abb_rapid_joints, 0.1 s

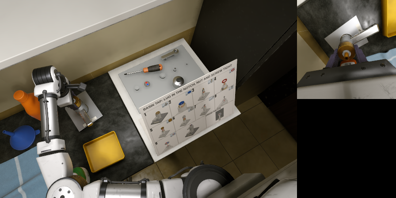R joints -68 93 85 83 -94 -96 85, 761 251 119, 0 -3 -100, -98 19 0, 46. Torso joints 664. Base. Camera 339 104 871, 34 -17 -92, -48 -88 -1
MoveAbsJ [-67.9,92.8,84.5,83.4,-93.6,-95.6,85.0], vmax, fine, tool0;
g_MoveTo 46.5;
Set_torso [664.0];
Set_base [0.0,0.0,0.0];

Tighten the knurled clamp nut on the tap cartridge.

MoveAbsJ [-68.0,92.7,84.5,83.6,-93.4,-95.7,80.5], vmax, fine, tool0;
g_MoveTo 37.0;
